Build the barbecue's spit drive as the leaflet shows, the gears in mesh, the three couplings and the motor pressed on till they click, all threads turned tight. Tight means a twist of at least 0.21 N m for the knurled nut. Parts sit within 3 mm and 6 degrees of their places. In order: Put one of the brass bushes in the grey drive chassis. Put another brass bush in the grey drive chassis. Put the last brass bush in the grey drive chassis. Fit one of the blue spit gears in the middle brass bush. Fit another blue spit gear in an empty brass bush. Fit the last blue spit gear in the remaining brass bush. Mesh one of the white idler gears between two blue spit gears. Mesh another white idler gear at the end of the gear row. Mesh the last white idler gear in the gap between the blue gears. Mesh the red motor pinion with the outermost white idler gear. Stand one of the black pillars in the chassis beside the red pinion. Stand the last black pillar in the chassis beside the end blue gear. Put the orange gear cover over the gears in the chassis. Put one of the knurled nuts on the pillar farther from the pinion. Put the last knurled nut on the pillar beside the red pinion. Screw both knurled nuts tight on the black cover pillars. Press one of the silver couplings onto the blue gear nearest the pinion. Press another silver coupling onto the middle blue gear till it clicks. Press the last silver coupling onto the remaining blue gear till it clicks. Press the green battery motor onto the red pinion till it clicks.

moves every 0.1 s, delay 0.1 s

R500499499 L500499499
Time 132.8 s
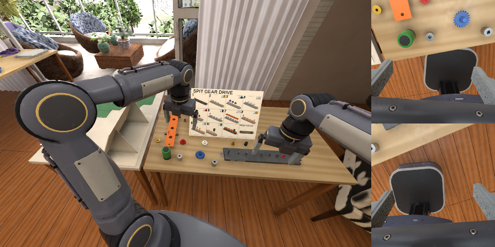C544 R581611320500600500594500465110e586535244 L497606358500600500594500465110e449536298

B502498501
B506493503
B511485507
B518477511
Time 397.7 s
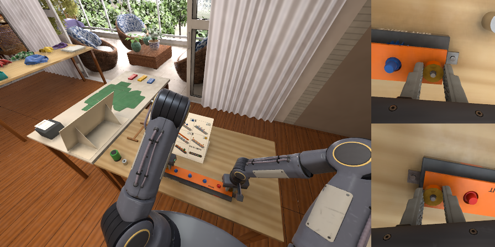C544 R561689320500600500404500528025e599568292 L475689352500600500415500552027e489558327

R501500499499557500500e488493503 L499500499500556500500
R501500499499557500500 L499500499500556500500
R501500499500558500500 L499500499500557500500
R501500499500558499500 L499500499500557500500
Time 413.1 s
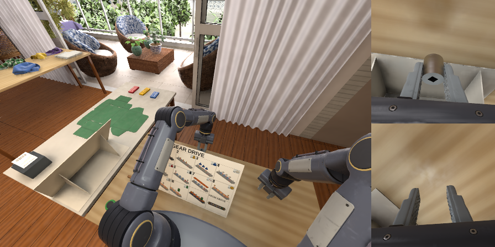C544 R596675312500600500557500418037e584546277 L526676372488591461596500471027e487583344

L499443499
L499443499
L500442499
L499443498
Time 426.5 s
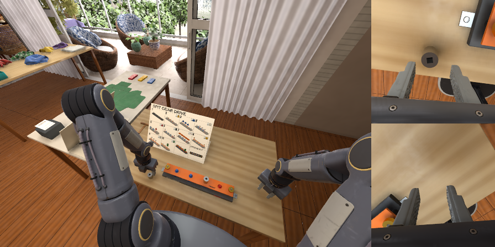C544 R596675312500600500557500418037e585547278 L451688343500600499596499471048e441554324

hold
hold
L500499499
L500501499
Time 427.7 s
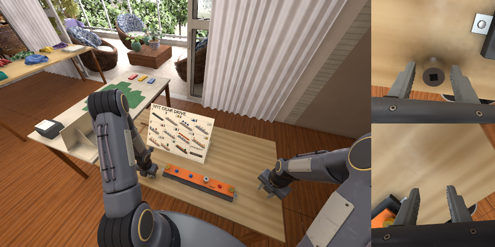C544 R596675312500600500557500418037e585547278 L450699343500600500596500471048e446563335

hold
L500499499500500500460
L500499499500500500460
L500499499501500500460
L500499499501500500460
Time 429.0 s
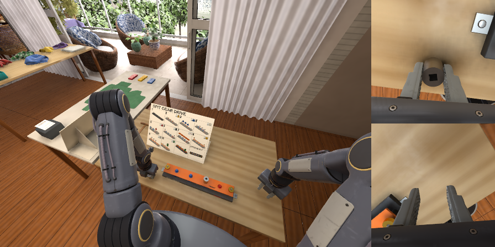C544 R596675312500600500557500418037e585547278 L451699343500600500596500471027e446562334

L509472499
L518469498
L531469497
L542473497
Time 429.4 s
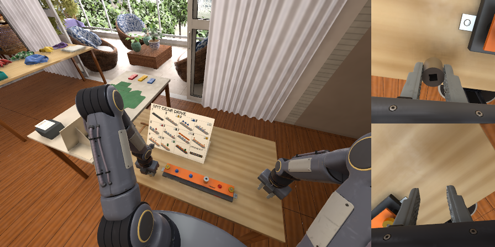C544 R596675312500600500557500418037e585547278 L456688343500600501596500471027e448552325

L549478496
L552483496
L554488495
L554492495
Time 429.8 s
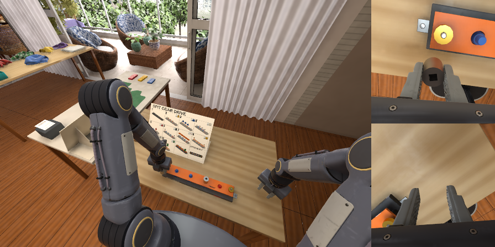C544 R596675312500600500557500418037e585547278 L476679341500600501596501471027e461547321

L554495496e531501501
L553497496
L548501496
L541504496
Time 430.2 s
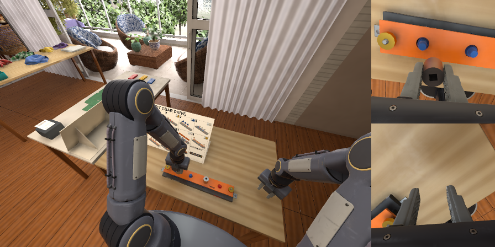C544 R596675312500600500557500418037e585547278 L499678340500600500596500471027e475548321

L528508497
L517509498
L508506499
hold
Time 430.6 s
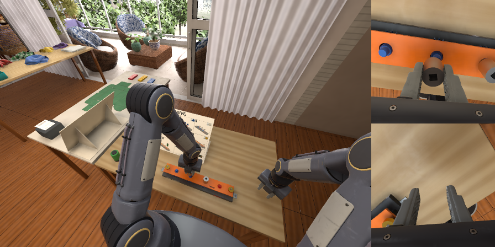C544 R596675312500600500557500418037e584547278 L509681339500600500596500471027e482551322

hold
hold
L500502500
L500505500
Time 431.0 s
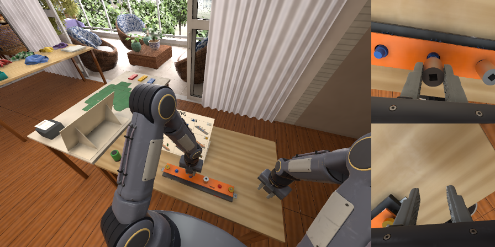C544 R596675312500600500557500418037e585547278 L510682339500600500596500471027e483551322

L499506500
L499504499
L500504499
L500503499
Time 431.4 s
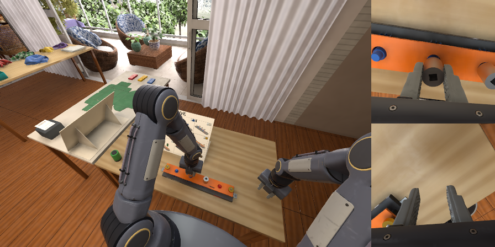C544 R596675312500600500557500418037e585547278 L510684339500600500596500471027e484553324

L499502500
hold
hold
hold
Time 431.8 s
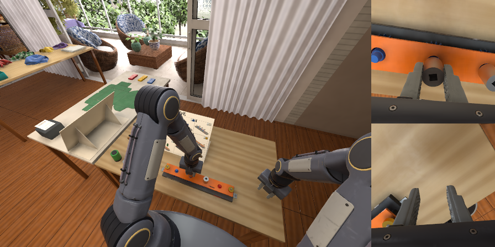C544 R596675312500600500557500418037e585547278 L510685339500600500596500471027e484553324

L500501499
L500503499
L499504499
L499504499
L499506499
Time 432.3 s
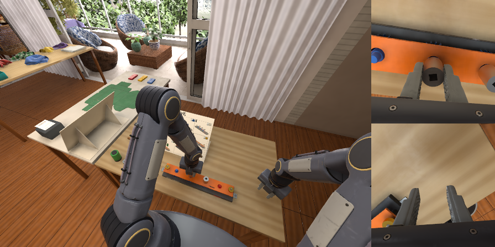C544 R596675312500600500557500418037e585547278 L510685339500600500596500471027e485554324

L499508499
L499509499
L499510499
L499510499
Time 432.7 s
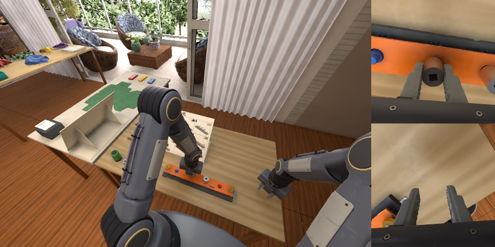C544 R596675312500600500557500418037e585547278 L510687339500600501596500471027e486555325

L499509499
hold
L499508499
L499503499
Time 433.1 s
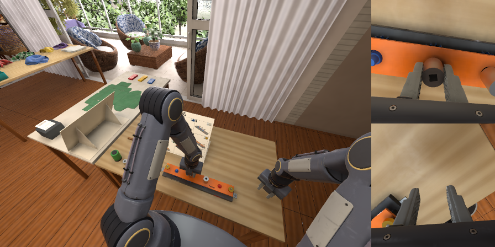C544 R596675312500600500557500418037e585547279 L510687340500600501596500471027e487555326

L499499499
L499498498
hold
hold
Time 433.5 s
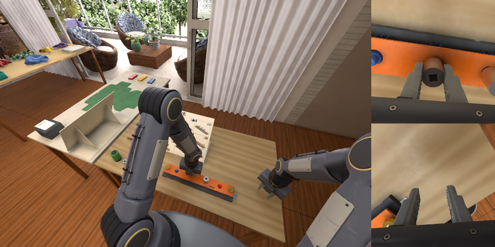C544 R596675312500600500557500418037e584546278 L510687339500600500596500471027e486555325

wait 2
L499499500500500500510
L499499500500500500509
hold
L500500499
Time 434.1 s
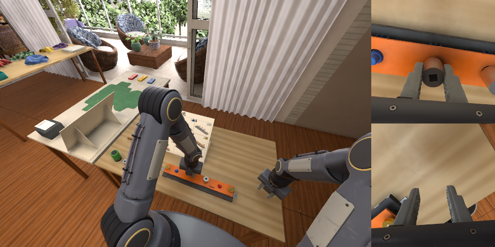C544 R596675312500600500557500418037e584547278 L509687339500600500596500471029e486555325

hold
hold
hold
hold
L499490499
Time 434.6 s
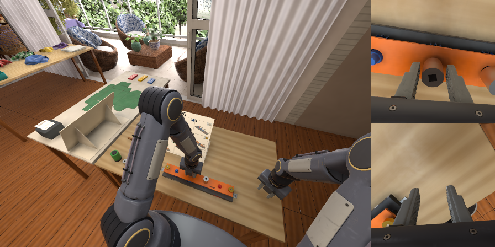C544 R596675312500600500557500418037e584547278 L510687339500600500596500471036e486555325

L499481499
L496476501
L489478502
L476482505
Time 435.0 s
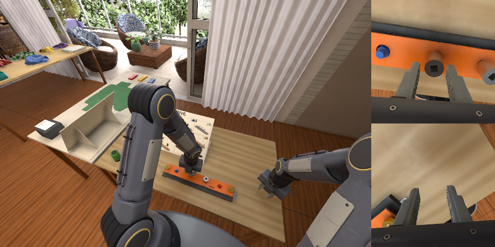C544 R596675312500600500557500418037e584547278 L508678340500600500596500471036e479549321

L465486508500500500512
L454491511
L448495512
L445498512
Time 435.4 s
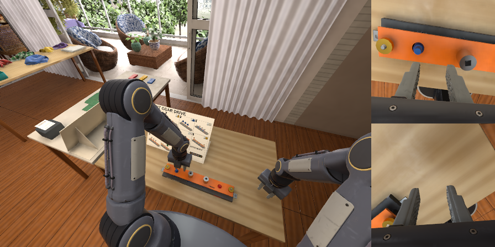C544 R596675312500600500557500418037e585547278 L490674344500600500596500471036e464546319

L445500512
L444501513
L443503514
L444504513
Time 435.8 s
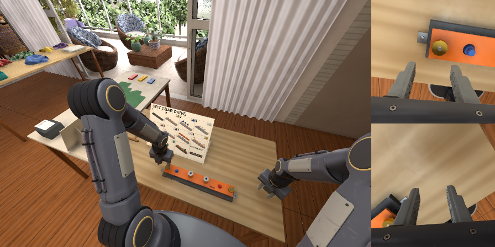C544 R596675312500600500557500418037e585547278 L467675350500600500596500471048e449546318

L444505513
L445506513
L445507513
L445508513
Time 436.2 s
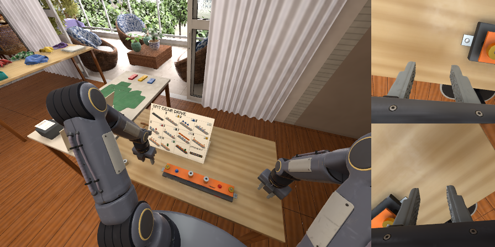C544 R596675312500600500557500418037e585547278 L444678356500600500596500471048e437550318

L445509513
L447510512500500500500
L448512512
L454513511
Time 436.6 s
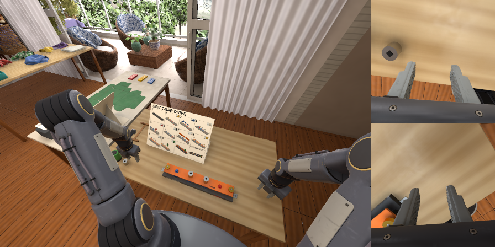C544 R596675312500600500557500418037e585547278 L422682361501600500596499471048e426557320

L459513509
L472512506
L482511504
L492507501
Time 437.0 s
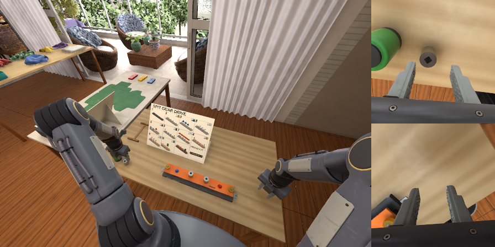C544 R596675312500600500557500418037e585547278 L408688364501600500596499471048e420564322

hold
hold
hold
hold
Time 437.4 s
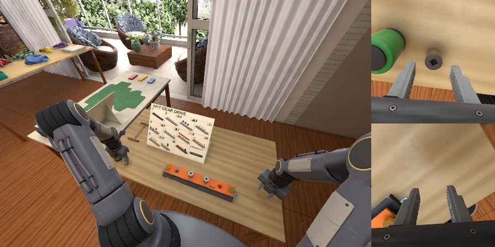C544 R596675312500600500557500418037e585547278 L408689364500600500596500471048e419565322

hold
L501498500
L502498500
hold
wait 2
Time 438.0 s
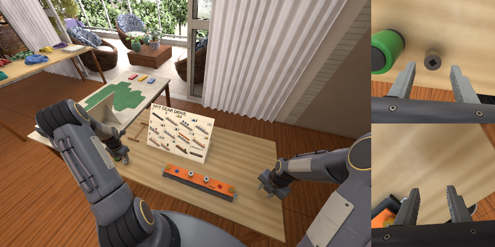C544 R596675312500600500557500418037e585547278 L408688365500600500596500471048e419565322

L500508499
L500517499
L500522499
L500520499
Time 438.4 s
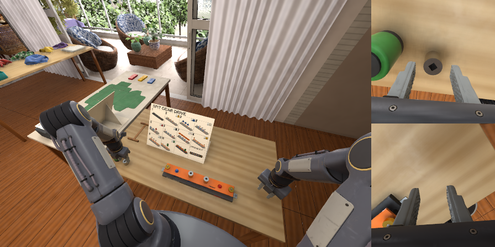C544 R596675312500600500557500418037e585547278 L408694365500600500596500471048e418569325

L500515499
L500509499
L501504499
hold
